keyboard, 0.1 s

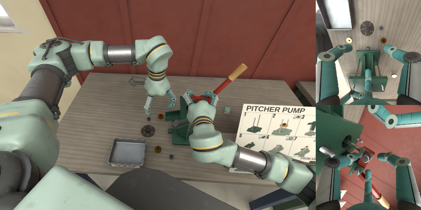R 152 419 413, 12 24 96, 3 -97 24, 52, tips 0 -35 147, 29 17 146, -29 16 146. L -3 476 426, 0 100 0, -44 0 90, 85, tips 0 50 146, 44 -25 146, -44 -25 146. Base. Head 26 48. Camera 673, 0 75 67, 100 0 0

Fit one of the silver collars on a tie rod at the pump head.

R> s7 x5 L> a6 f16 w9 e1 x22 thumb 0 -3 0 index -2 1 0 middle 2 1 0
